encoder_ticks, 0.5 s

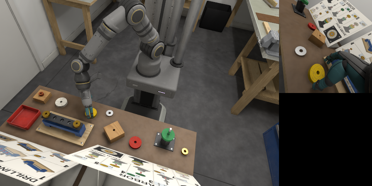R joints 34 26 -10 111 60 47 -115, 427 -197 40, 0 0 -100, 88 48 0, 68, tips 13 -1 105, 20 80 106, 6 80 105. Torso joints 490. Base. Camera 826 100 740, -63 -11 -77, -27 96 9
2431,2345,1932,3313,2726,2583,742,68,13,-1,105,20,80,106,6,80,105,490,0,0,2048

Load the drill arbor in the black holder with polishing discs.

2444,2383,1947,3318,2762,2559,691,61,13,3,105,20,79,106,6,76,105,490,0,0,2048
